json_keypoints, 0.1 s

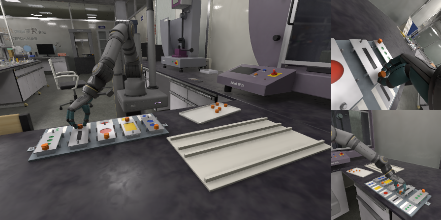R 478 -303 839, 2 -7 -100, 34 -94 7, 16, tips 13 26 104, 18 56 106, 3 52 105. Base. Camera 1146 -219 1112, -87 34 -35, 37 93 -1
{"arm": {"points": [475.2, -294.5, 958.7, 471.5, -286.4, 837.7, 483.7, -319.8, 840.4], "thumb": [13.2, 25.5, 104.1], "index": [18.0, 55.8, 105.6], "middle": [3.3, 51.7, 104.8]}, "base": [0.0, 0.0, 0.000]}

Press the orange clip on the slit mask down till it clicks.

{"arm": {"points": [475.4, -294.5, 959.1, 470.2, -282.4, 837.8, 485.4, -323.9, 841.1], "thumb": [13.3, 21.3, 104.1], "index": [18.0, 59.2, 105.6], "middle": [3.3, 57.7, 104.7]}, "base": [0.0, -0.1, 0.000]}
